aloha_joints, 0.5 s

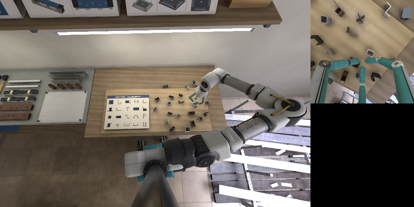R joints -38 107 18 114 -86 66 -55, 382 -377 1002, -1 0 -100, -6 -100 0, 17, tips 0 -15 199, 13 7 199, -13 7 200. Torso joints 473. Base. Camera 33 -19 1972, 36 -5 -93, -14 -99 -1
[-0.657, 1.867, 0.316, 1.985, -1.495, 1.151, -0.968, 0.10, 0.000, -0.015, 0.199, 0.013, 0.007, 0.199, -0.013, 0.007, 0.200, 0.473, 0.000, 0.000, 0.000]

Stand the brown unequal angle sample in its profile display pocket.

[-0.644, 1.842, 0.305, 1.974, -1.501, 1.160, -0.994, 0.10, 0.000, -0.015, 0.199, 0.013, 0.008, 0.199, -0.013, 0.007, 0.199, 0.473, 0.042, 0.081, -0.001]
